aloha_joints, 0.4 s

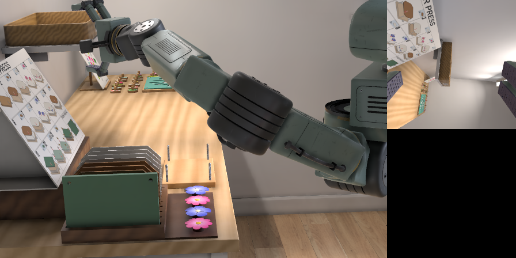R joints -80 114 69 116 -57 -21 23, 823 -7 416, 91 -41 -4, 6 4 100, 120. Torso joints 592. Base. Camera -13 1129 587, 44 -86 -27, -89 -45 -3
[-1.388, 1.997, 1.201, 2.018, -0.987, -0.361, 0.396, 1.00, 0.592, 0.000, 0.000, 0.000]

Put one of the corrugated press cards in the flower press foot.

[-1.273, 2.029, 1.335, 1.907, -0.560, 0.168, 0.642, 1.00, 0.591, 0.000, 0.000, 0.000]
